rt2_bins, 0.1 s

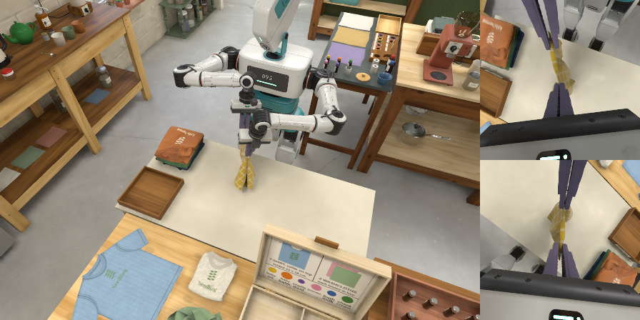R 383 -15 1024, 30 5 -95, 54 -83 12, 9. L 476 50 1024, -14 -24 -96, -54 83 -13, 2. Base. Camera 1292 377 2018, -59 -26 -76, -41 91 0

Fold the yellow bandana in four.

0 130 126 131 126 127 138 244 128 129 131 126 128 138 255 128 128 128
